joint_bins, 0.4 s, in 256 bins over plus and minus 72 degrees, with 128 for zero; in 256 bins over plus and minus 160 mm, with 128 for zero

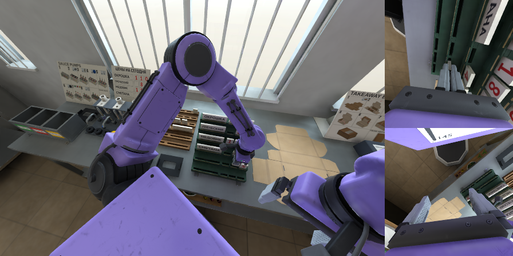R joints 128 40 96 131 95 114 -124, 258 -75 381, 0 0 -100, 0 100 0, 94. L joints 131 4 31 108 -33 -43 8, 443 78 109, 0 0 -100, 86 51 0, 7. Torso joints 784. Base. Head 43 51. Camera 106 52 695, 46 43 -78, 68 -73 0

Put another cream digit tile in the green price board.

128 128 128 128 128 128 128 255 126 127 127 127 127 130 128 0 128 128 128 128 128 128
